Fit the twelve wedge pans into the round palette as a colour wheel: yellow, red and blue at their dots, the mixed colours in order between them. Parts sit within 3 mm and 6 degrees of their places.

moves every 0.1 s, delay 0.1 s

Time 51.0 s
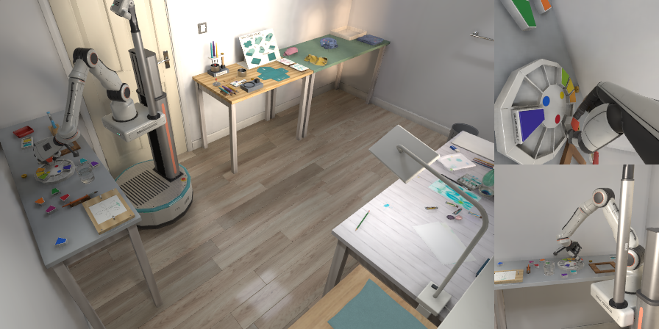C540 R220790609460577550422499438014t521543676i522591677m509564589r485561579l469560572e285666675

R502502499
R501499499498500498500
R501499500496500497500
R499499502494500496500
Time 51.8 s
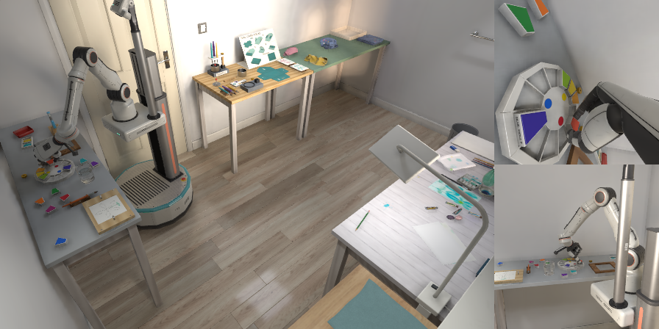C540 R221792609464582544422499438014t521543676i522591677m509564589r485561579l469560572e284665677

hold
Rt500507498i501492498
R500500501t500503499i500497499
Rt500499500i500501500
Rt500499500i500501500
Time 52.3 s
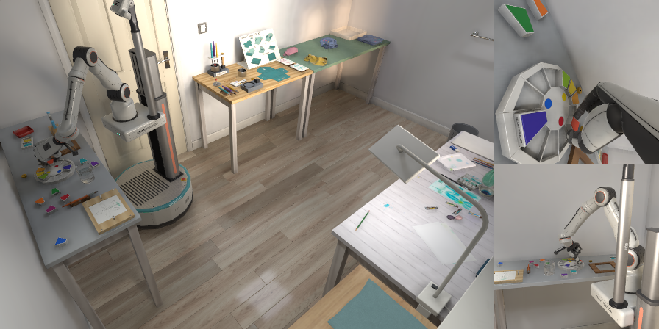C540 R221792609464582544422499438015t520542676i521592677m509564589r485561579l469560572e284665678

R500498501t500498500i500502500
R499497501t500498500i500502500
R500494501t500493500i500506500m500499502r500499502l500499502
R500490502t501487500i500512500m500499508
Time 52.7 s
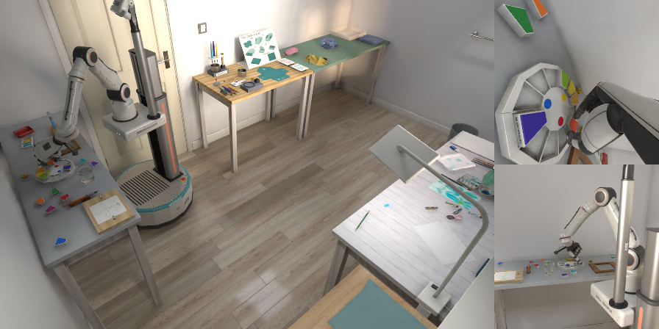C540 R220792608464582544422499438019t520540676i522595677m509564589r485561579l469560572e284665678

R501484501500499500500t501483500i500516500m500497511r500497508l501497507
R502477500500497500500t501485500i500515500m500499510r500498505l502496506
R508468498501493501500i500508500m500500507r501496506l501498507
R515461496501487501500r501498505l501500505
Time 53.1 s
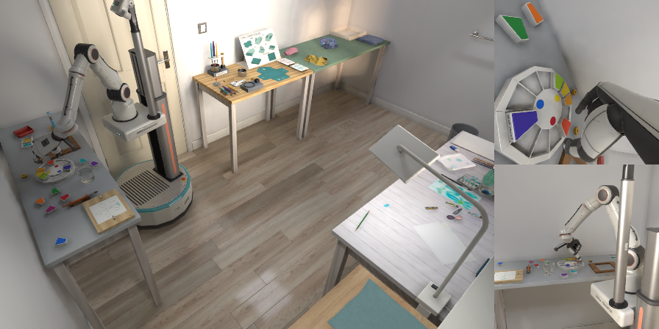C540 R221784608462582543424499435045t521521676i521613677m509562602r486558587l470555579e285662682

R521463494502482502500m500500503l500501504
R525470492502478503500r500500503l500500503
R526479491502476503500r499501502
R526484492501476503500i500500501r499501502
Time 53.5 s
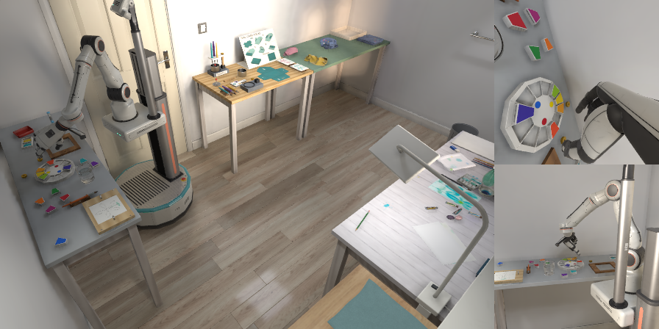C540 R230769604448579532446498416048t522519676i521614677m509562605r486556592l469556584e290656695

R526489492501476503500l501500500
R524492493501477503500
R521495494500480502500
R516497495500484501500
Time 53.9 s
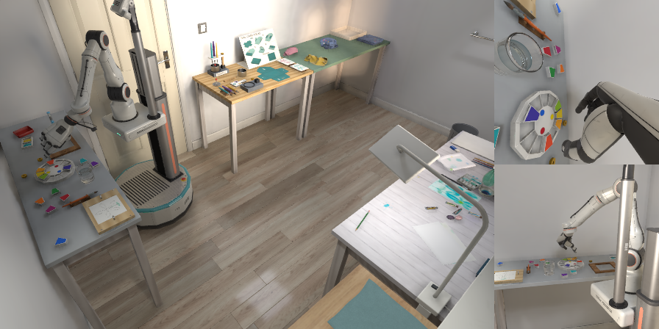C540 R240765599436575513478498402048t522519676i521614678m509562606r486557593l470556585e293653707

R510499497500489501500
R505500499500494500500
R502500500
hold
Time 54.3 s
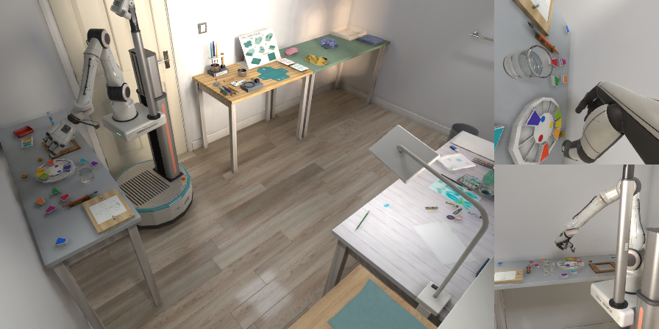C540 R244764597433574503493498400048t522519676i521614678m509562606r486557593l470556585e294652711

R499500501499500500500
hold
hold
R500499501 B499499500
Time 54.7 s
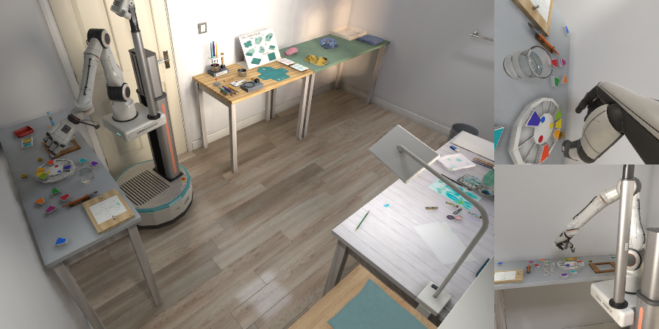C540 R244764597433574503493498400048t522519676i521614678m509562606r486557593l470556585e294652711

B494493500
B485483500
B476471500
B469463500
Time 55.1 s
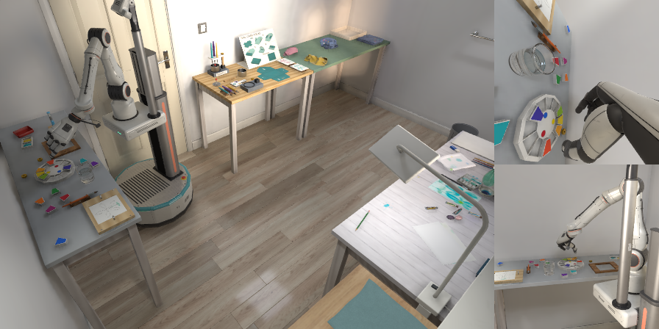C540 R244765603433574503493498400048t522519676i521614678m509562606r486557593l470556585e293652716

B465459500
B466461500
B472467500
B481477500
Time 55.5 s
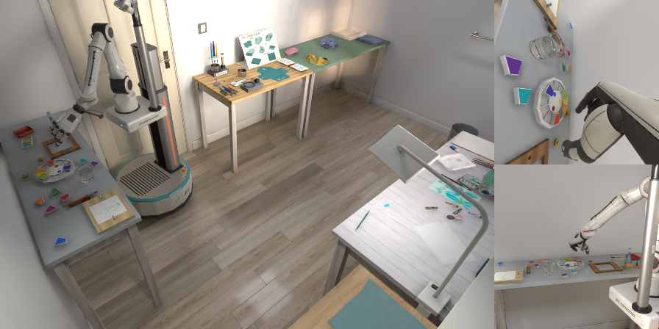C540 R240764626433575503493497400048t522519676i521614678m509562606r486557593l470556585e290652737

B491489500
hold
R500501498501500500500
hold
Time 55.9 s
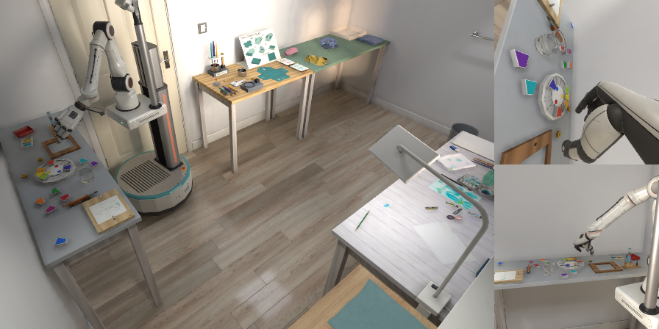C540 R240764631433575502493497400048t522519676i521614678m509562606r486557593l470556585e289652746

hold
hold
hold
R502499500502497498500
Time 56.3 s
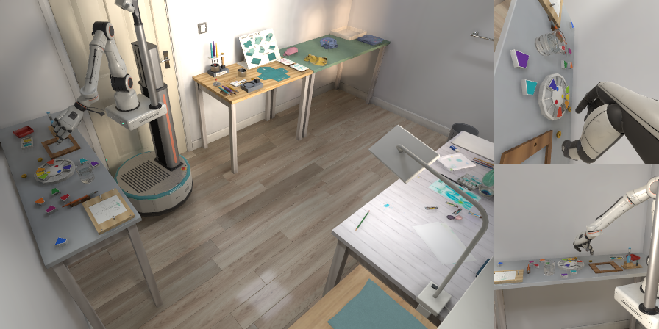C540 R240764631433575503493498400048t522519676i521614678m509562606r486557593l470556585e289652745

R505498498505493496500
R508498497506489495500
R511498496505486494500
R512499496503484494500
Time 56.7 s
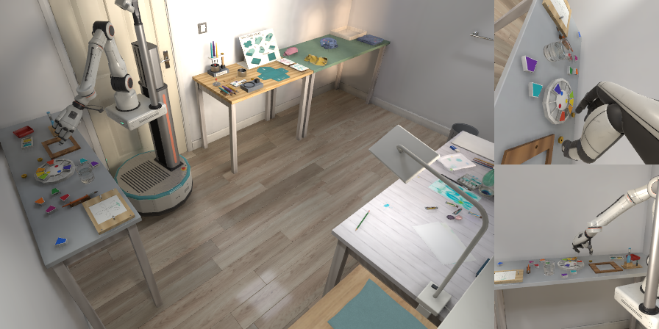C540 R243764629437578501506505400048t522519676i521614678m509562606r486557593l470556585e289652747

R511499496500484495500
R511500496498484496500
R515503496495481498500
R518506495491478499500
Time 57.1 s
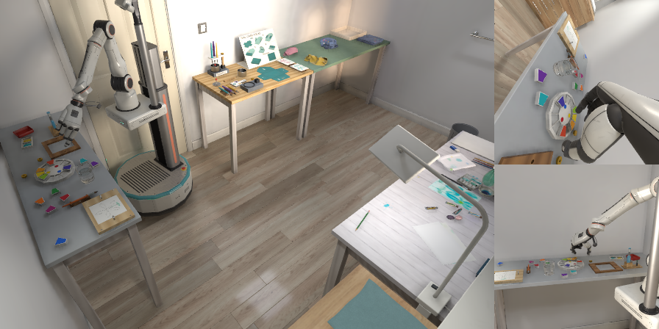C540 R248765626443581486530505405048t522519676i521614678m509562606r486557593l470556585e289652750

R520511496490478500500
R518513495490481502500
R517517495491485505500
R515519496492488507500
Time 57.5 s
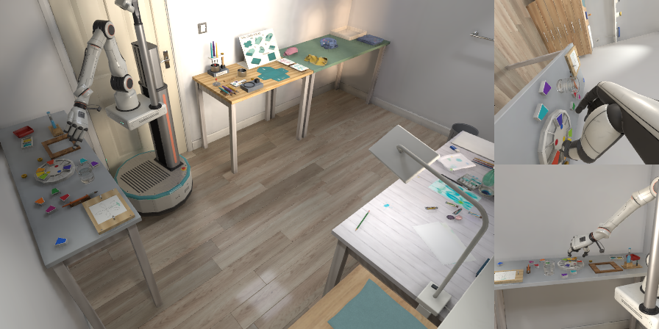C540 R257769622450576459557494418048t522519676i521614678m509562606r486557593l470556585e288652750

R513522497493491508500
R510526497496493509500
R507527498499495507500
R504522499500497504500
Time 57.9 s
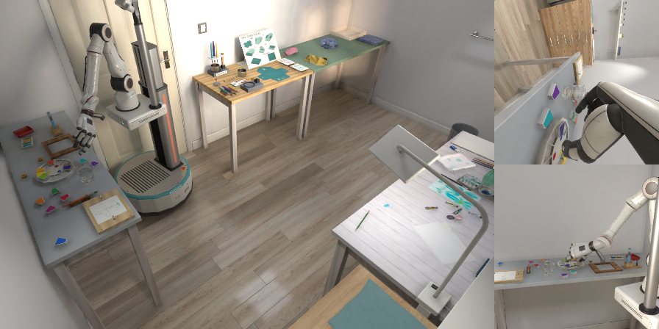C540 R262778619447566447568496427048t522519676i521614678m509562606r486557593l470556585e286653741

R502513501501499501500
R501506502
R500501501
hold
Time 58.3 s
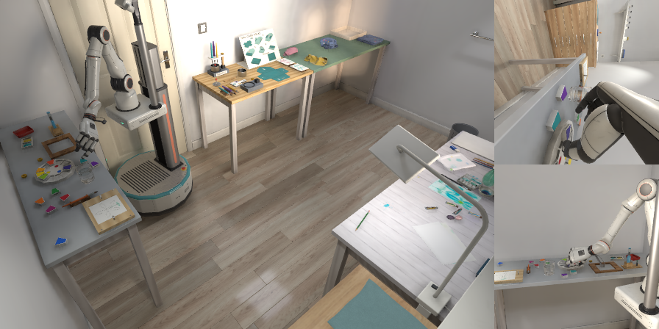C540 R263784619446565447569498428048t522519676i521614678m509562606r486557593l470556585e285655734

hold
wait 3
R500509502t500506501i500494500
R499519502t500512501i500489500
R499525502t500512500i500488500
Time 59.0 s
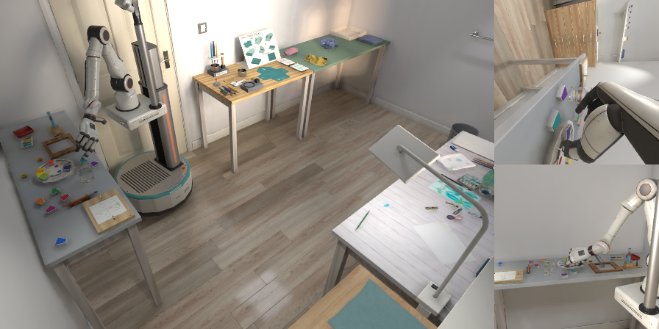C540 R263785619447566447569498428046t522520676i521613678m509562606r486557593l470556585e284655733

R499524502500499500500t500511500i500487500
R499518502t500510500i500492500
R499511501t500504500i500493500
R500504501t500500499i500495500
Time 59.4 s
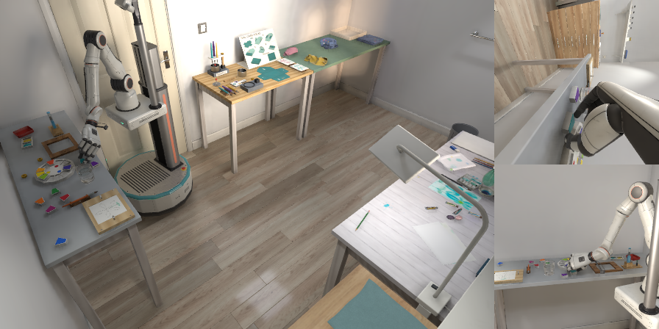C540 R263795620447566446570498428023t522535677i522597679m509562605r486557593l470556585e282659723

R500502501t500503499i500493499m500500499l500500499
Rt501510498i501490497m500500496r500501496l500500496
Rt502514497i502487496m500499495r500500496l501500496
Rm500500495r500500496l501501496
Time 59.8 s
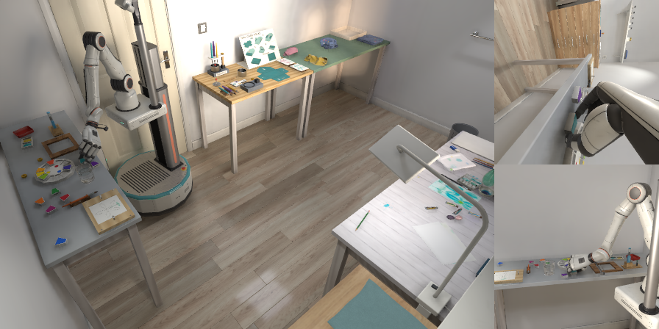C540 R263796620447566446570498428022t521535677i521595678m509562604r486557592l470556583e282659722

Rt502514497m500500495r500500496l501501496
Rm500500496r500501496
Rm500500496r500501496l500501497
R500498501m500500496r500501496l500501497
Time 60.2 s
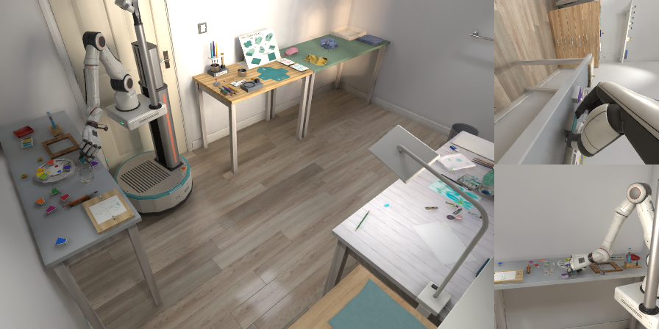C540 R263797620447566446570498428021t521536676i522595678m509562597r486557586l470557578e282659722

R499489500m500500496r500501496l500501497
R497480496m500500496r500501496l500501497
R492473487500501500500
R486472476500502500500m500502498r499502498l500501498
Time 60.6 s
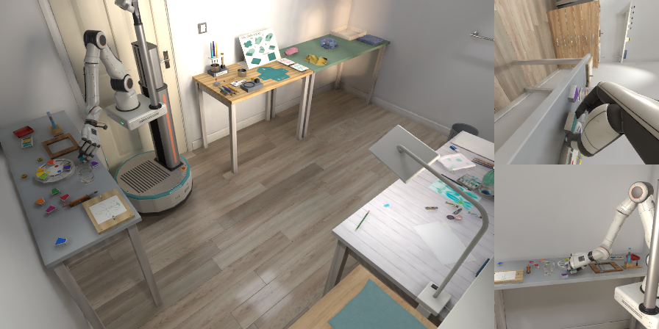C540 R262793619447566446570498428021t522536676i522595678m509562592r486558582l469558574e282658725

R481478466500502500500
R477485459500502500500
R476493457500503500500
R475498457499503500500
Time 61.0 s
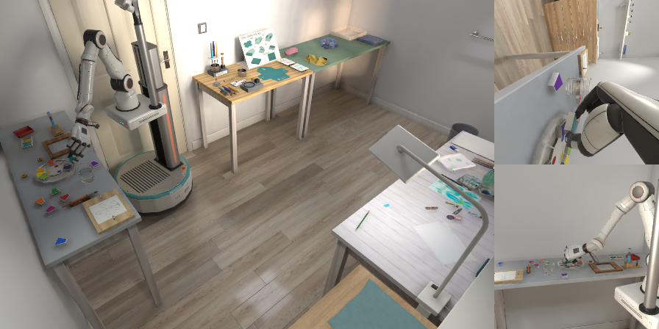C540 R254784605445566448568498426022t522536676i522595678m509564590r486560580l469559572e281658724

R479502463499502500500
R482503469499501500500
R488502479499501500500
R492502487
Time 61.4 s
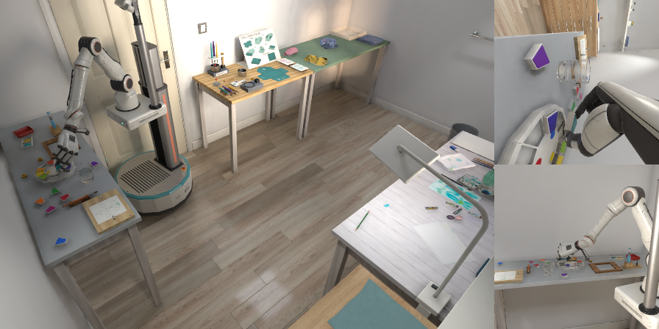C540 R245784588444566451565499424022t522536676i522595678m509564590r485560580l469559572e277665713

R497501494
R499500498
hold
hold
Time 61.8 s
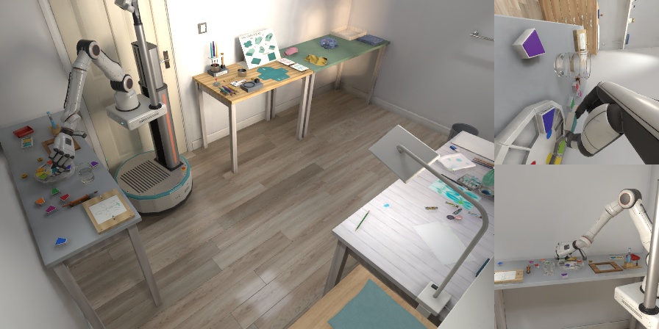C540 R243785584443566451564498423022t522536676i522595678m509564590r485560580l469559572e276667710

hold
hold
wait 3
R501503501498500499500
R501508501496500498500
